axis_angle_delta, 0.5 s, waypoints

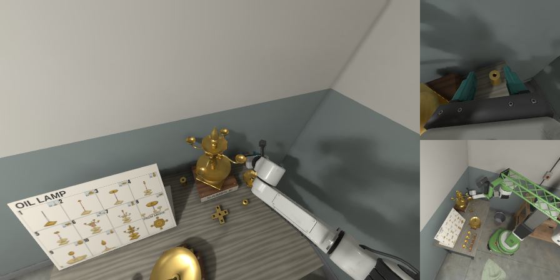R 984 94 102, 75 24 -61, 31 -95 0, 61. Base. Head 10 47. Camera 520 209 689, 67 12 -73, 18 -98 0

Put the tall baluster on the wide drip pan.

position: 1.7 -0.2 -1.7; rotation: 0.01 -0.02 1.00 0.5
base: 0.0 0.0 0.0
